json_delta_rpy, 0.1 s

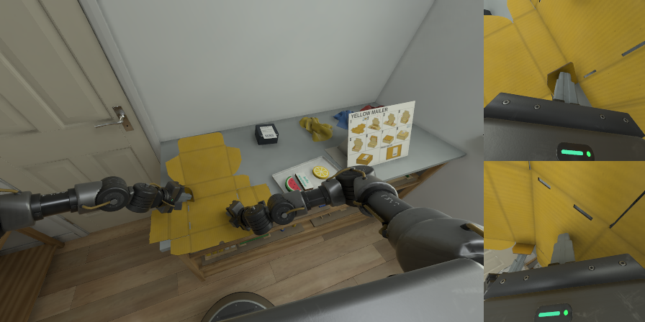R 476 -31 836, 56 41 -72, -53 -49 -69, 0. L 558 132 886, 41 -50 -77, -48 60 -64, 0. Base. Head -11 46. Camera 127 -16 1514, 68 -13 -72, -19 -98 0

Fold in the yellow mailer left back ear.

{"right": {"position": {"x": -0.1, "y": -0.6, "z": -0.5}}, "left": {"position": {"x": 2.3, "y": -1.5, "z": -0.4}, "rotation": {"roll": 0.0, "pitch": 0.0, "yaw": 0.8}}}
